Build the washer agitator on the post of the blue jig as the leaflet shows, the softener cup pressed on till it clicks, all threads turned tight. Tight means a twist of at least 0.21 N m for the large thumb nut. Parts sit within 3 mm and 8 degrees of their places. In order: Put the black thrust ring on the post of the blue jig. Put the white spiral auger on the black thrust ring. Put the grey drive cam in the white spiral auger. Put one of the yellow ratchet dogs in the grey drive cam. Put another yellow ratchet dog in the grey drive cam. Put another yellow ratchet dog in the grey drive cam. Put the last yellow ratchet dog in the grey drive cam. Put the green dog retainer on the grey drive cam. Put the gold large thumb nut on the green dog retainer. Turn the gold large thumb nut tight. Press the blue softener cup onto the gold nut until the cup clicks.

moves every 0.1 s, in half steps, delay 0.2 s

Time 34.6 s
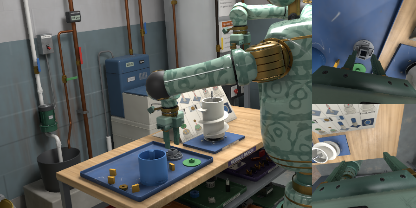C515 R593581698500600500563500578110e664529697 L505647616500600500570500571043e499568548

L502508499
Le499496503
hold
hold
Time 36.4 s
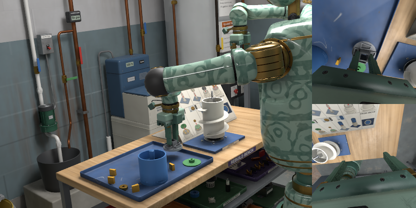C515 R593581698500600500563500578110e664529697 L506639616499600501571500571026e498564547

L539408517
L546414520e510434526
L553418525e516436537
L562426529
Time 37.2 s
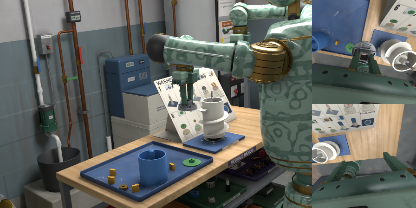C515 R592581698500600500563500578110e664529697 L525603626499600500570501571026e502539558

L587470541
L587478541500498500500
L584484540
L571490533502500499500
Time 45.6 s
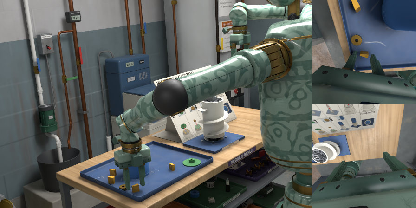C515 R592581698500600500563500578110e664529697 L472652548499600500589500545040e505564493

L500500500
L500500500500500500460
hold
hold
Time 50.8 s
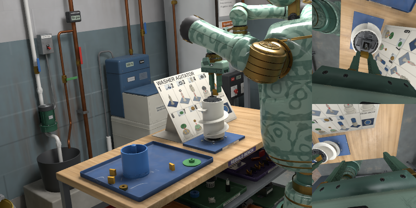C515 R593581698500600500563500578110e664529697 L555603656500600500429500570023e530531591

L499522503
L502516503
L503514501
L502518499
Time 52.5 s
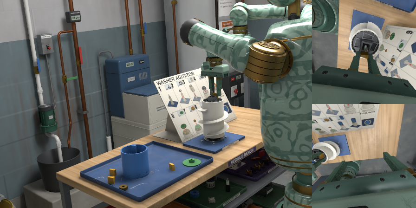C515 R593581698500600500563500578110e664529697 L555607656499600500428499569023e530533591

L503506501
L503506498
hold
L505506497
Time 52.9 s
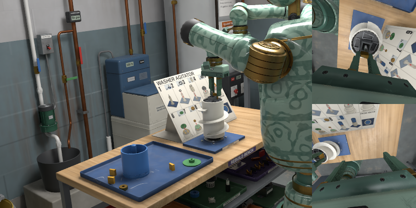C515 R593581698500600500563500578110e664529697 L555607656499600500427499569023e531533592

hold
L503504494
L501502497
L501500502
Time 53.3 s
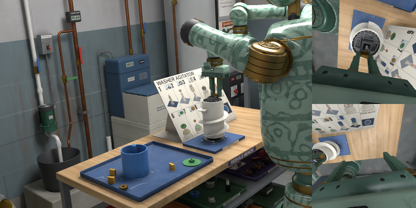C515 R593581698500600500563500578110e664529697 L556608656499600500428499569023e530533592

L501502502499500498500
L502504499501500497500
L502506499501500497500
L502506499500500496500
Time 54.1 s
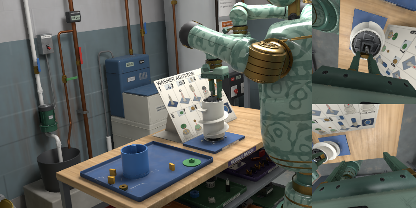C515 R593581698500600500563500578110e664529697 L556609656502600500428502569023e529535591

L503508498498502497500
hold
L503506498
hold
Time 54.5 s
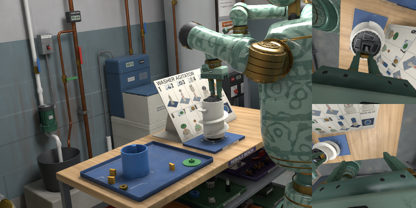C515 R593581698500600500563500578110e664529697 L556609656504600499428503569023e529536591

L500500500500500500500
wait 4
L502500499500500500510
hold
L500498500
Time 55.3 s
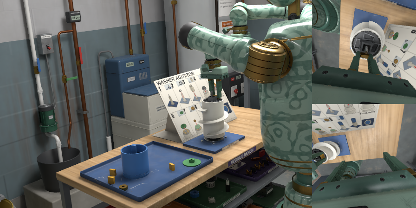C515 R593581698500600500563500578110e665529697 L556609656504600499428503570024e529536591

L500484500
L499464498
L484450488500498500500
L466444476500496500500
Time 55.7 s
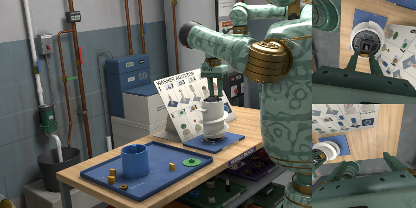C515 R593581698500600500563500578110e664529697 L556607656504600499428503569033e529535591

L444460461500496500500
L423484449500494500500
L413502443499494503500e445488439
L413514443499494503503
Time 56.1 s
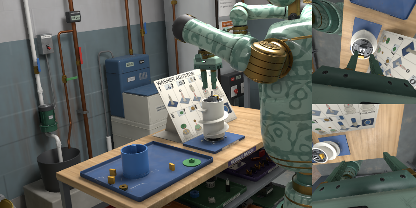C515 R593581698500600500563500578110e664529697 L547597650504600500426503567033e524529585

L415520442498492501500
L415524442498492501500
L414530445498494501500
L417530446498494501504
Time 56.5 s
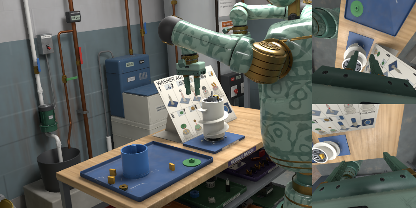C515 R593581698500600500563500578110e665529697 L528601637503600500423502563033e511529570

L419532445499492503500
L419534445501494502500
L417536446500494500500e475522443
L418536447498492501500
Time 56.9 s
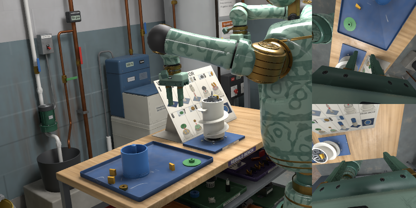C515 R593581698500600500563500578110e665529697 L510608624502600500419502559037e503534557

L421538448499492503500
L421540445499494503500
L420540446501494502500
L421540448501492502500
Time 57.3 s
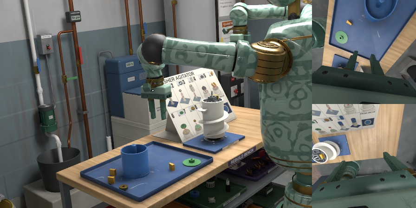C515 R593581698500600500563500578110e665529697 L492616612502600500416502555037e498540545

L421542448499492503500
L422544447499494503500
L423546449501494502500e496528481
L422548450501492502500
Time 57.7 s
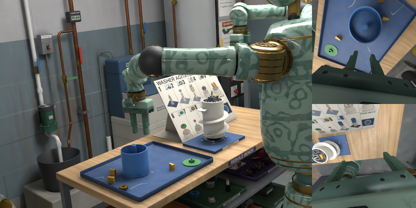C515 R593581698500600500563500578110e665529697 L474626600501600500414501551037e496547536

L424548451501492502500
L427550451501494502500
L439546461501494502500
L453540469
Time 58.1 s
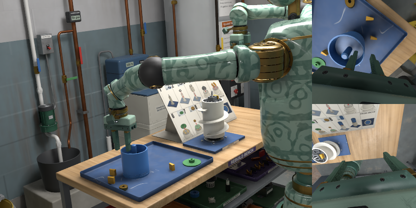C515 R593581698500600500563500578110e665529697 L458637589501600500411501546037e495555533

L472528483499498503500
L483534486
L490536490
L491538491
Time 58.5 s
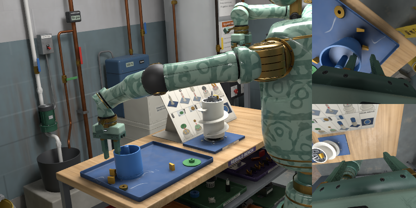C515 R594581698499600500563500578110e665529697 L450641584501600501410501544038e496561535

hold
hold
L492558491498498505500
L492578491498496505500
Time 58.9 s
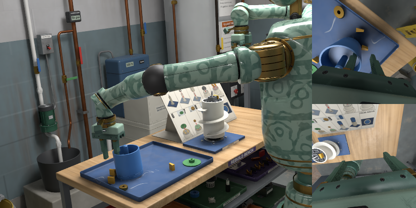C515 R594581698499600500563500578110e665529697 L449641584502600501410502543038e496562536

L491506500500500500500
hold
hold
hold
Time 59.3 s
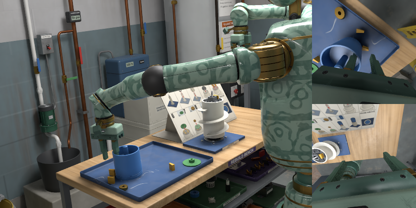C515 R593581698500600500563500578110e664529697 L448641583505600501410504542037e496562537

hold
hold
R497502499 L501484502500500504500
L504458503499500507500
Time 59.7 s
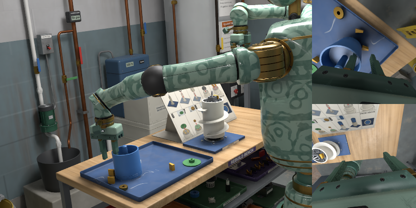C515 R593581698500600500563500578110e664529697 L448641583503600501410503543037e496562536

L504432503499500507500
L510424501500502504500
L530442497499502503500
L552466494e502462458
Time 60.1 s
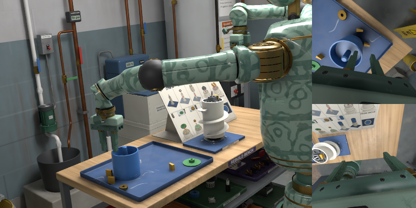C515 R592581698500600500563500578110e664529697 L449630584499600501410499543037e495556532

L558488493
L552498494
L535502497
L518500499500500500500
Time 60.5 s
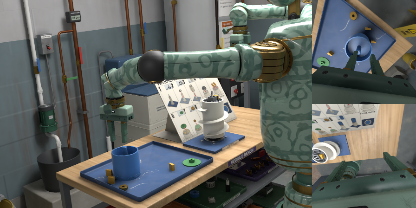C515 R592581698500600500563500578110e664529697 L458624583498600500410498543037e495549524

L509500500
hold
hold
hold
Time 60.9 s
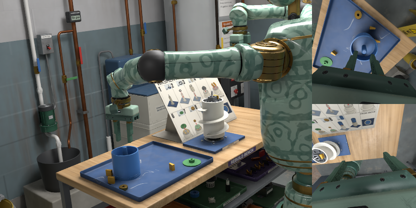C515 R592581698500600500563500578110e664529697 L463624582498600500410498543037e496548521

L502500499
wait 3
L498518497499500498500
L494534494500500496500
L495540496
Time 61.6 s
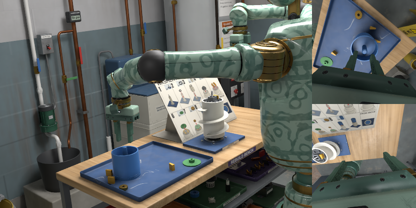C515 R592581698500600500563500578110e664529697 L463624582498600500410498543037e496548521

L499542498
L502538499
L503532501
L500524500
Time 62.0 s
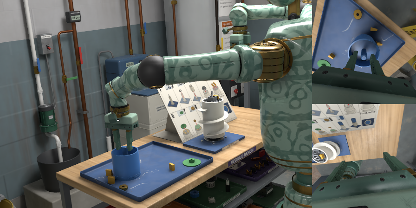C515 R592581698500600500563500578110e664529697 L462633582500600500410500543037e495553523

L500514500
hold
L502502499
L502500499500500500463
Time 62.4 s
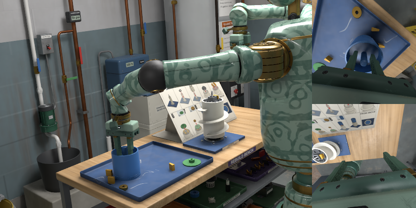C515 R592581698500600500563500578110e664529697 L462639582500600500410500543037e495556524

hold
hold
hold
hold
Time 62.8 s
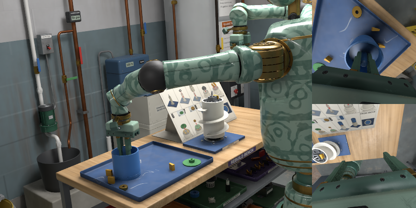C515 R592581698500600500563500578110e664529697 L462639582500600500410500543017e495556524

hold
L500482500
L501464502
R502498499 L511452512
L524452526
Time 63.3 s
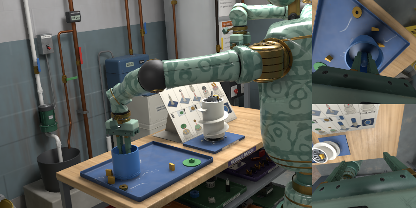C515 R592581698500600500563500578110e664529697 L462636582500600500410500543017e495555524

L539466545e500472525
L549486559
L549510559
L543530549502500499500
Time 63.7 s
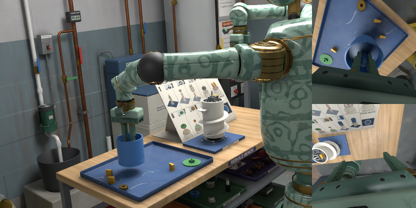C515 R592581698500600500563500578110e664529697 L468628589500600500410500543017e495550525

L526538529
L509536509
L503520501
hold
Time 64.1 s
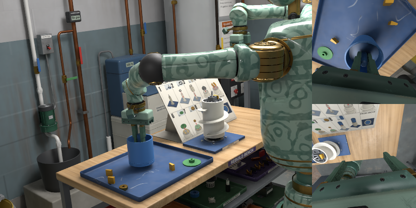C515 R592581698500600500563500578110e664529697 L475635598500600500410500543017e495552534

hold
hold
L500504500
L500508500
L502510499
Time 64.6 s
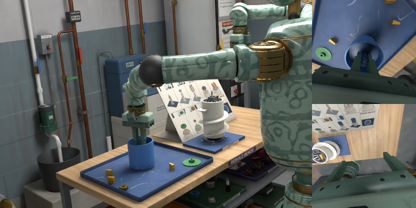C515 R593581698500600500563500578110e664529697 L475637598500600501410500543017e495554535

L501510497
L499510498
L500498500
hold
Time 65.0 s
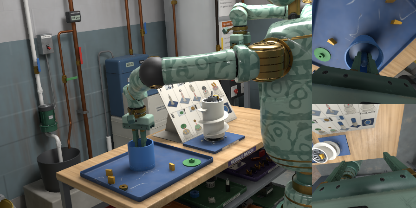C515 R593581698500600500563500578110e664529697 L475639598500600501410500543017e496555535

hold
hold
hold
hold
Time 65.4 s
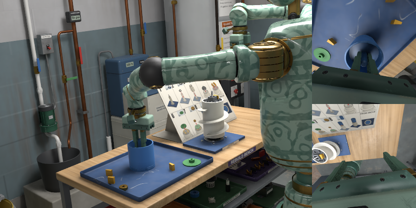C515 R592581698500600500563500578110e664529697 L475639598500600501410500543017e496555535

L502498499500500500519
L501500497
L499500498
hold
hold
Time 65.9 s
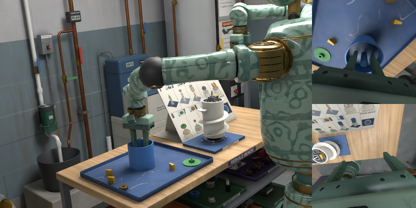C515 R592581698500600500563500578110e664529697 L475639598500600501410500543036e496555535

hold
L502480499
L502462499
L502448499
L496444497
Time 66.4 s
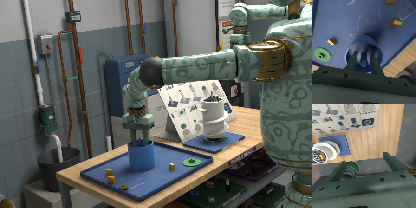C515 R592581698500600500563500578110e664529697 L475637598500600501410500543036e495554535

L472452483
L447472468
L426500459500498500500
L416528453500498500503
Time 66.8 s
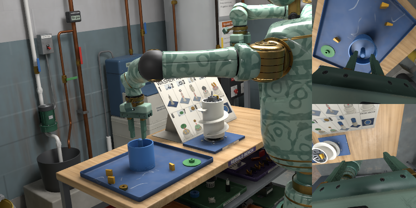C515 R593581698500600500563500578110e664529697 L473627597500600501410500543036e495549532

L420550455
L429566459498498501500e504538519
L449570471
L470562483
